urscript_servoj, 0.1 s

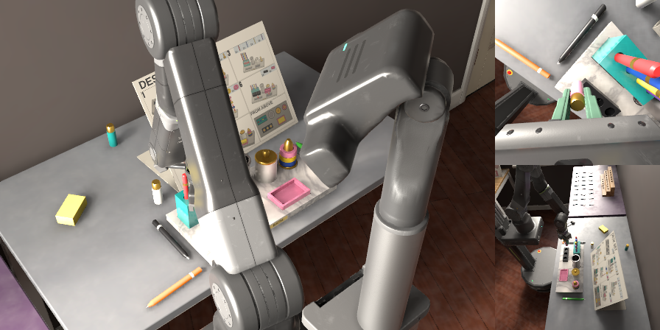R joints 12 41 111 0 28 -58, 406 -138 901, 0 0 -100, 72 -69 -1, 21. Torso joints 528. Base. Camera -416 381 1926, 59 -45 -67, -62 -78 -2
servoj([0.2043, 0.7120, 1.9435, 0.0057, 0.4892, -1.0196])
rq_move(206)
set_torso([0.528])
set_base([0.000, 0.000, 0.0000])

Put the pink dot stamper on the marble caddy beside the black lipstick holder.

servoj([0.2670, 0.7315, 1.9364, -0.0191, 0.4722, -1.0446])
rq_move(254)
set_base([0.000, 0.000, -0.0001])
